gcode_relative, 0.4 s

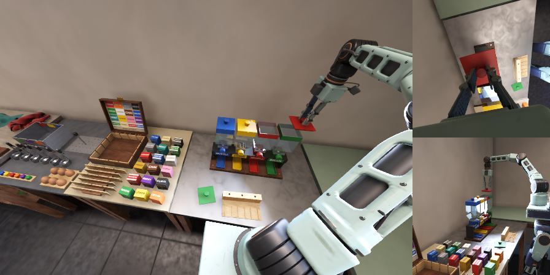R 571 -239 413, 1 5 -100, -100 -6 -1, 26. Base. Camera -2 147 831, 67 10 -74, 15 -99 0

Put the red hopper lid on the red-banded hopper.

G91 G1 X-5.3 Y107.1 Z-1.9 A-2.1 B0.1 C-2.3 S19.4
